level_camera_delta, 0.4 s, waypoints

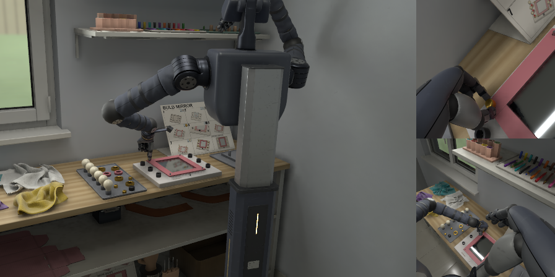R 102 44 1817, -26 87 -42, -85 0 52, 96, tips 15 -12 123, 21 106 124, 4 106 125, -13 107 122, -28 104 102. L -263 691 1957, 0 100 0, 28 0 -96, 4, tips 16 -34 124, 16 -61 125, 7 -45 63, -10 -42 56, -22 -42 51. Base. Camera 1503, 1 28 96, 100 -5 0

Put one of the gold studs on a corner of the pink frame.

R500500500t500500500 L500502500500500500499t500501500i500499500r500501500l500500500 B500500500
